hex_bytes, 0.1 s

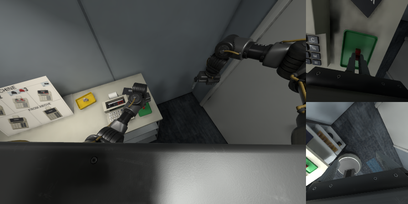R 316 613 442, 0 100 0, 100 0 -1, 110. L -73 763 382, 1 100 1, 94 -1 34, 11. Camera 1603, 0 88 48, 100 0 0

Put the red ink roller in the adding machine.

8008008008008008000008037FD79D800800800FFF
